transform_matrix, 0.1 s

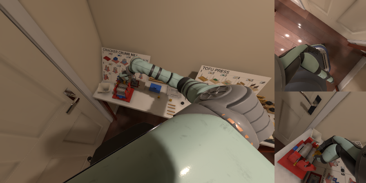R 471 -154 1030, -1 0 -100, 71 70 -1, 12, tips 13 27 104, 17 52 105, 3 51 105. L 160 205 618, 53 -68 -51, 27 -43 86, 81, tips 13 10 103, 18 -89 104, 3 -90 105. Base. Head -29 57. Camera 53 -34 1562, 47 -26 -84, -48 -88 0
right matrix: -0.699 0.715 -0.009 0.471 0.715 0.699 -0.003 -0.154 0.005 -0.009 -1.000 1.030; gripper: 0.012; thumb: 0.013 0.027 0.104; index: 0.017 0.052 0.105; middle: 0.003 0.051 0.105
left matrix: 0.802 0.269 0.533 0.160 0.595 -0.434 -0.677 0.205 0.049 0.860 -0.508 0.618; gripper: 0.081; thumb: 0.013 0.010 0.103; index: 0.018 -0.089 0.104; middle: 0.003 -0.090 0.105
base: 0.000 0.000 0.000
head: -0.499 0.999

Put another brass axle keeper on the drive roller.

right matrix: -0.712 0.702 0.001 0.494 0.702 0.712 0.001 -0.109 0.000 0.002 -1.000 1.029; gripper: 0.000; thumb: 0.013 0.043 0.099; index: 0.018 0.043 0.102; middle: 0.004 0.045 0.103
left matrix: 0.803 0.268 0.533 0.160 0.594 -0.433 -0.678 0.205 0.049 0.861 -0.506 0.618
base: 0.000 0.000 0.001
